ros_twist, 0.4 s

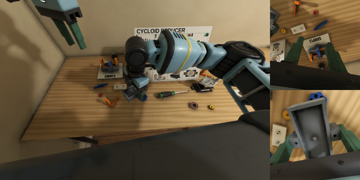R 449 -54 94, 0 1 -100, -89 -45 0, 88. L 530 137 306, -1 1 -100, 59 81 0, 46. Base. Camera 196 -12 466, 56 -9 -82, -16 -99 0

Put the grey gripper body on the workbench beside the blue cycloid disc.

right_twist: {linear: {x: -0.107, y: 0.077, z: -0.087}, angular: {x: -0.02, y: 0.00, z: -0.70}}
right_gripper: {position: 0.078}
left_twist: {linear: {x: 0.000, y: 0.000, z: 0.000}, angular: {x: 0.00, y: 0.00, z: 0.00}}
left_gripper: {position: 0.046}
cmd_vel: {linear: {x: 0.000, y: 0.000}, angular: {z: 0.000}}
